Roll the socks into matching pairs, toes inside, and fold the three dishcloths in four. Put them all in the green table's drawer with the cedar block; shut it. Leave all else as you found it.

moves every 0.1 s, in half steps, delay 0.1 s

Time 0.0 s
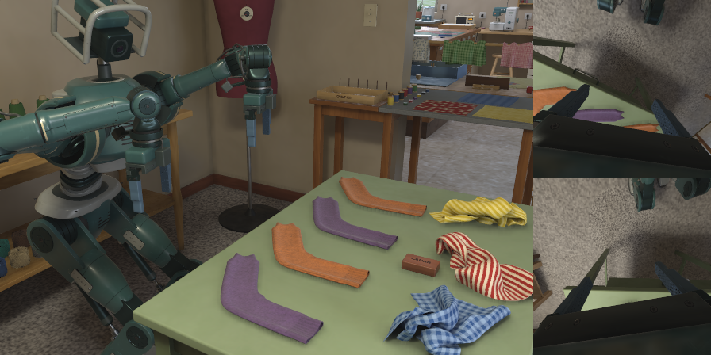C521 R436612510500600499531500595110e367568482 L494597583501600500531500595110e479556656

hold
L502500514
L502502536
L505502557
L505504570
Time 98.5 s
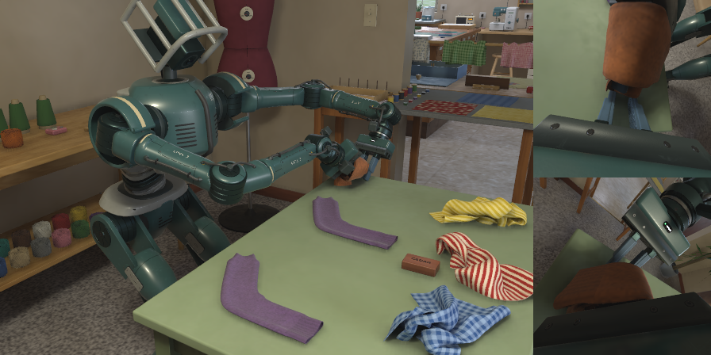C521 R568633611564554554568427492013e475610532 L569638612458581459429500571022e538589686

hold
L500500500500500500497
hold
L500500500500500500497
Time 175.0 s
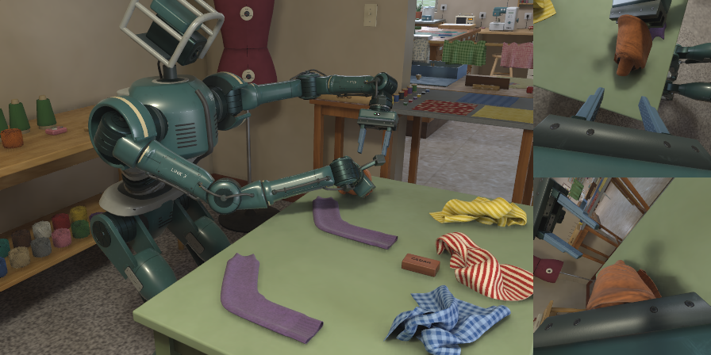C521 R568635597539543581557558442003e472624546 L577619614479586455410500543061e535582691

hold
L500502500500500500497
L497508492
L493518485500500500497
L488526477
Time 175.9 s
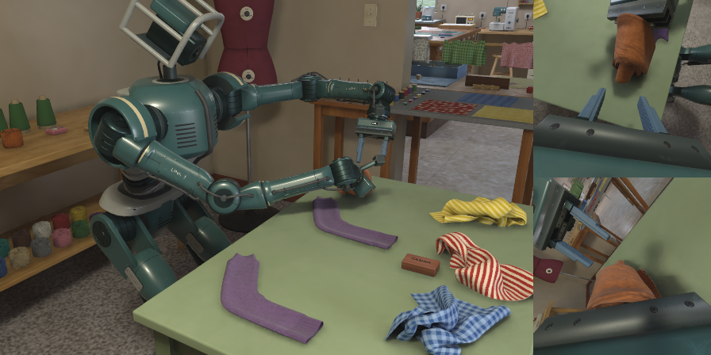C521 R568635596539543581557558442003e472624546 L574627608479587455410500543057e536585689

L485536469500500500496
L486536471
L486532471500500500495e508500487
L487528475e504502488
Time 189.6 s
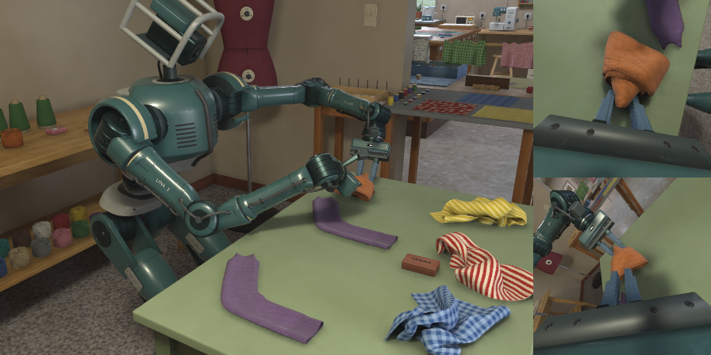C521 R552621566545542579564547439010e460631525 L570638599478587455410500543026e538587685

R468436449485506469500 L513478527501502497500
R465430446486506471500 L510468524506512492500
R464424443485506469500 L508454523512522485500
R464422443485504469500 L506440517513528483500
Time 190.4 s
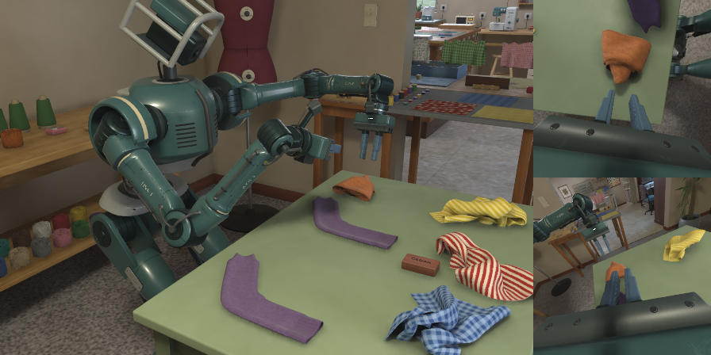C521 R538591543569533565569500427010e451628510 L573617608485595472425508565026e539578683

R480452465487506473500 L504442511513528483500e502466482
R489472479492504482500 L502466506509516489500
hold
hold
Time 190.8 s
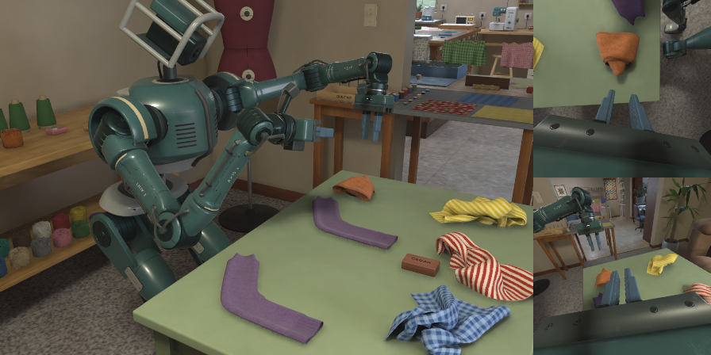C521 R535583537576526560565483426010e448628508 L574606610491598481437509577026e539573681

hold
hold
R500500500
R503498497497500497500
R506494494491502492500
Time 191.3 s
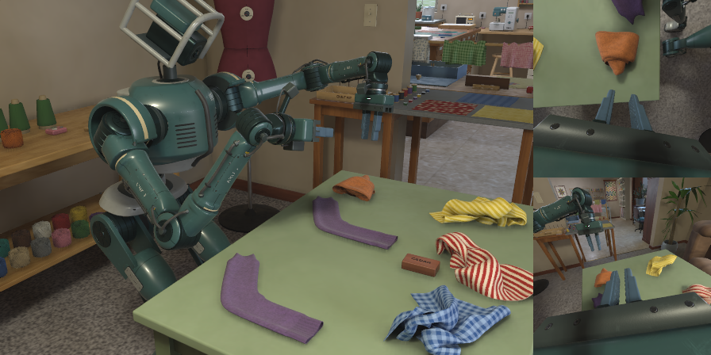C521 R535583537576526560565482426010e448628508 L574607610491598481436509577026e539573681

R509492490485506488500e496492489
R513490487482508485500e494490487
R516486484479508482500e496490489
R518480479473508477500e496488489
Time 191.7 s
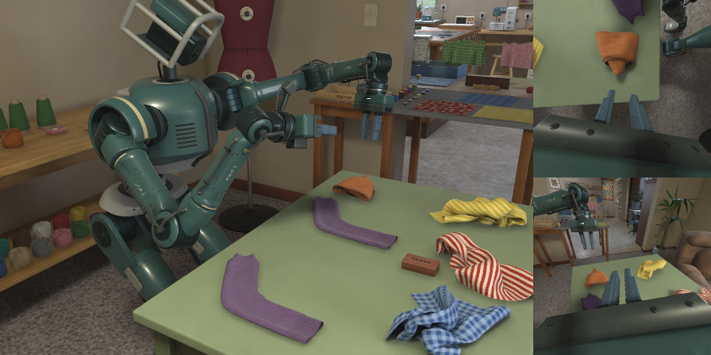C521 R538580534581524553559466426010e448626506 L574607610491598481436509577026e539573681

R521478476468510475500e496486487
R523474473463512470500e495486485
R521470470457514466500e495486485
R519464468450516464500e492484482
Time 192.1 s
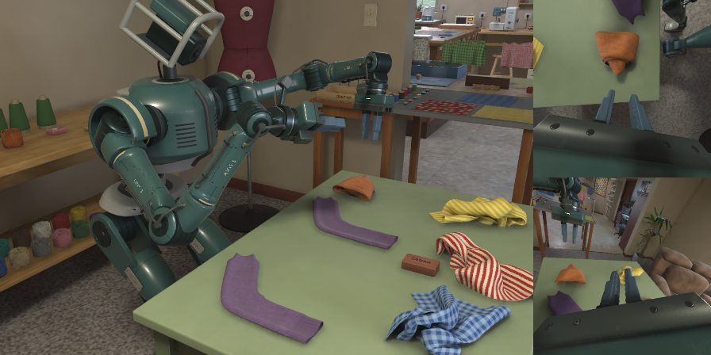C521 R542575528589519541543437436010e447623503 L574607610491598481436509577026e539573681

R518456466445518462500e491478480
R516450465438518460500e491476480
R514444466431518458500e491476480
R508438468427520457500e489474479
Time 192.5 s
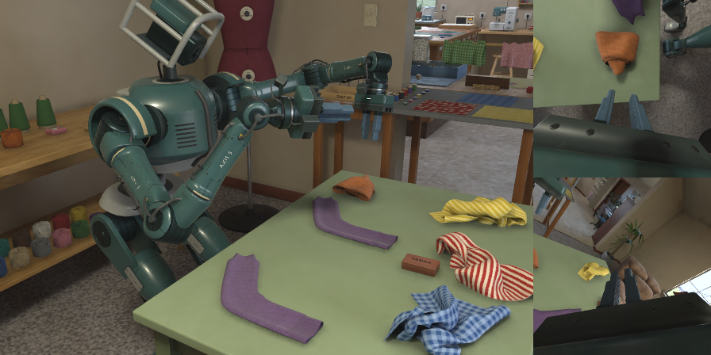C521 R546565521597506524514406468010e445618499 L574607610491598481436509577026e539573681

R502434470420522455500e486474477
R496430476413524455500e486472477
R491434480408528459500
R486436484403530463500
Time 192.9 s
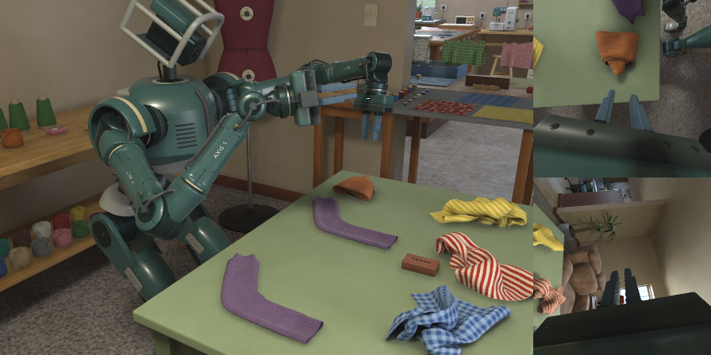C521 R546551516598485510483406531010e442612494 L574607610491598481436509577026e539573681

R483444487401534468500
R482452489398538473500e484474482
R478454492392540475500e484474484
R477454495391542476500e482476485
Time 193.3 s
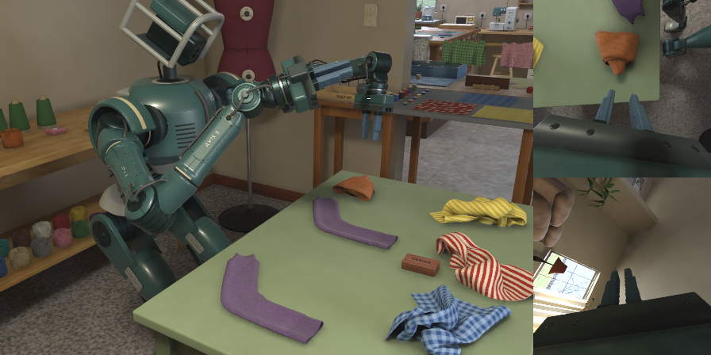C521 R542539513595469503484459590010e438606489 L574607610491598481436509577026e539573681

R475456500391546476500
R473458507386550475500
R472462511387550477500e475472483
R471464514385552478500e476472485
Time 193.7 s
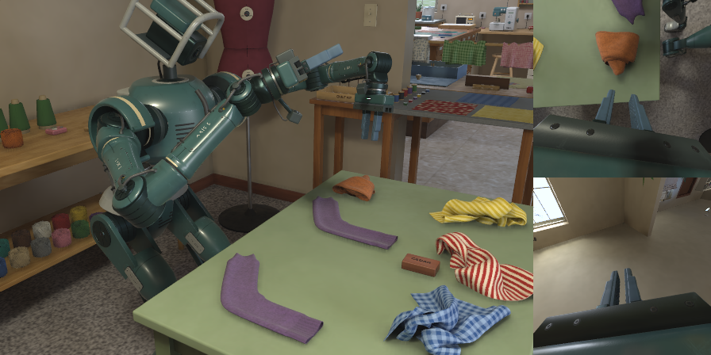C521 R536530514589454503517540590010e433600486 L574607610491598481436509577026e539573681

R471470520382556476500e474474486
R470476525382556474500e472474486
R472484529382556474500e473474488
R474490528383558472500e471474489
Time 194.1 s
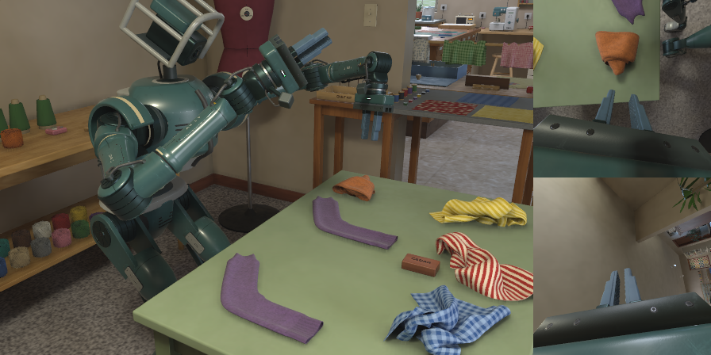C521 R530525519583446513552584516010e428594483 L574607610491598481436509577026e539573681

R474496530383558472500e466474488
R476504529383558472500e467474490
R480510528385556471500e472478492
R483518525384554469500
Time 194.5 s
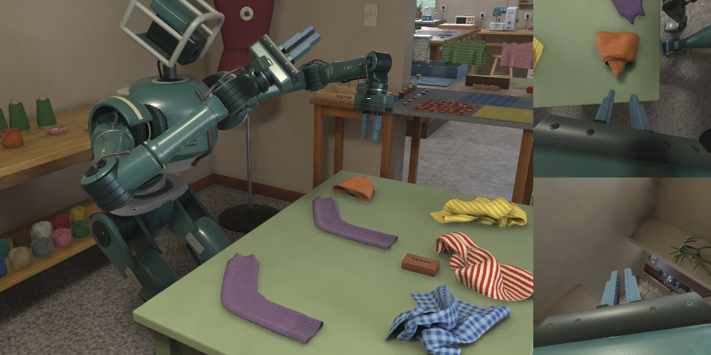C521 R525525525580446527555547431010e421589481 L574607610491598481436509577026e539573681

R484524522387552471500
R485528518389552470500
R487534513390548469500
R491540505389546470500
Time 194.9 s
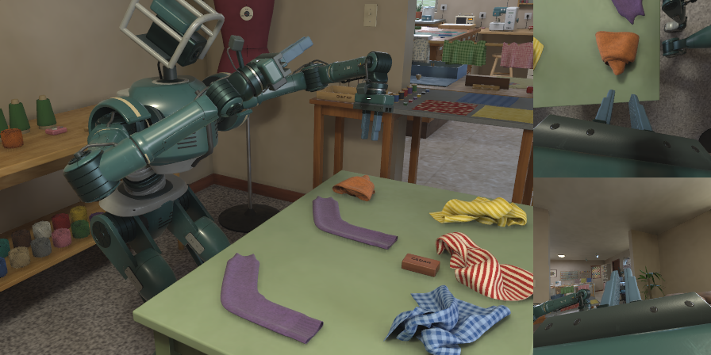C521 R522531529581455538524466409010e414584480 L574607610491598481436509577026e539574681

R494542500391542471500
R494542496396540472500e470490499
R495544491399536475500e468482500
R494542487401534474500
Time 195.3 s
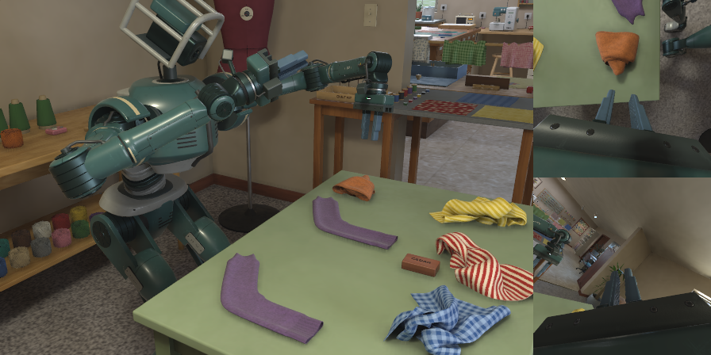C521 R521540529586470542490410457010e407581479 L574607610491598481436509577026e539573681

R496544480403532476500
R496542476406530479500e471490501
R495540474410526482500e473486503
R494538470415522484500e473490503
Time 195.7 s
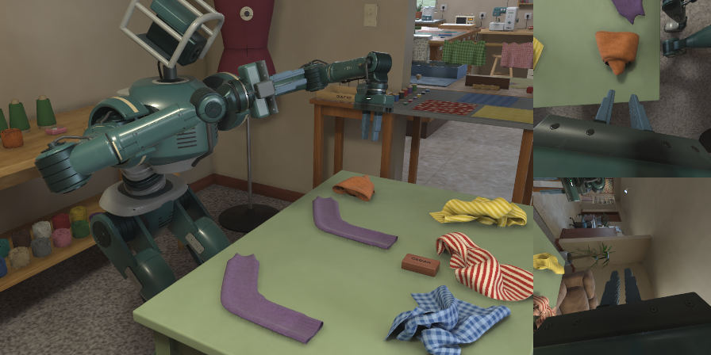C521 R519549524591484539473408528010e401579480 L574607610491598481436509577026e539573681

R495536468419520485500
R494532468424520488500
R494532468427518491500
R494528468432516491500
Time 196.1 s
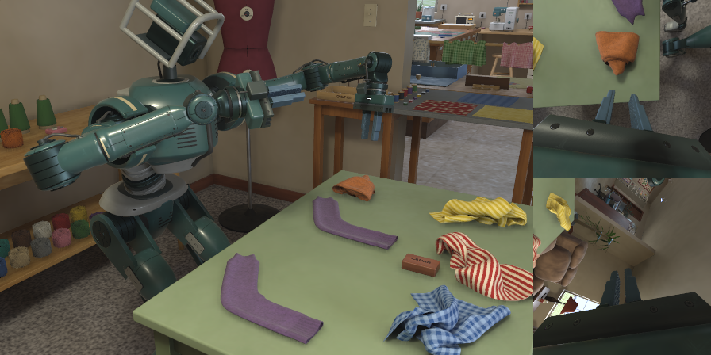C521 R518556517595496531473441576010e396579480 L574607610491598481436509577026e539573681

R494524468439512493500e478492503
R494520470446512495500
R493516473450510496500
R494518475455508498500
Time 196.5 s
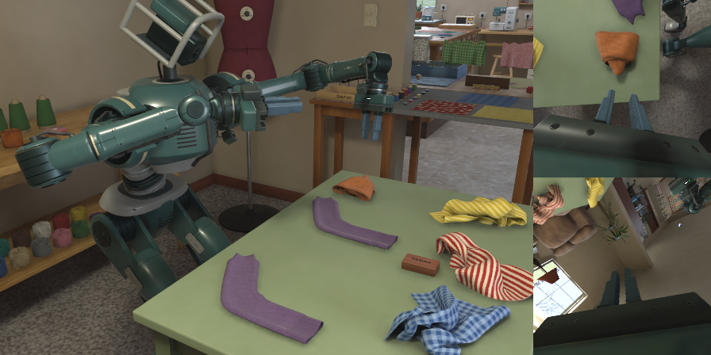C521 R517560511597503523478479595010e392578481 L574607610491598481436509577026e539573681

R494514477461508498500
R496512480468508498500
R496508482474506498500
R496506487481504500500
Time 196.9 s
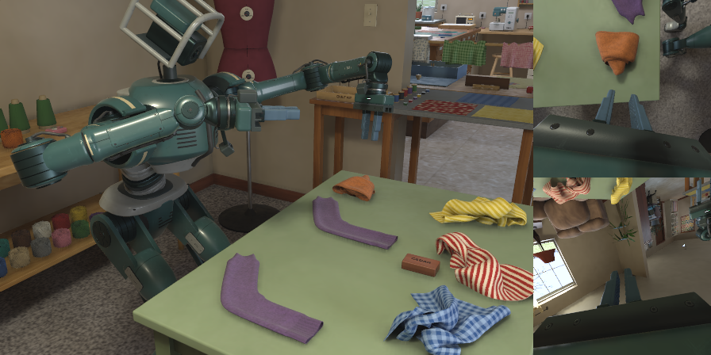C521 R516563507598506517483503599010e390578481 L574607610491598481436509577026e539573681

R497504491485502501500
R499502496491500499500
R499502498496500499500
hold
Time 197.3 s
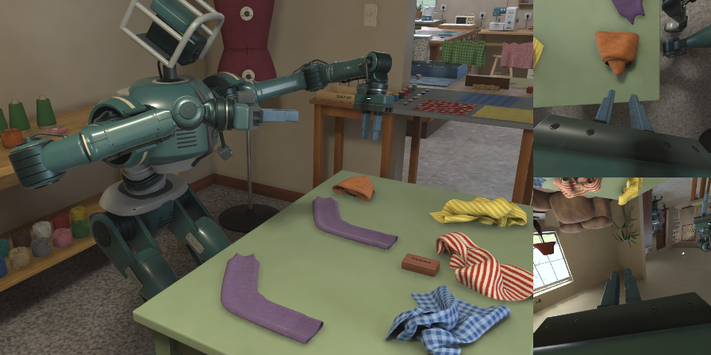C521 R515564505599507515484511598010e390578481 L574607610491598481436509577026e539573681

R500500500
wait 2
B500498500
B500493500
B500486500
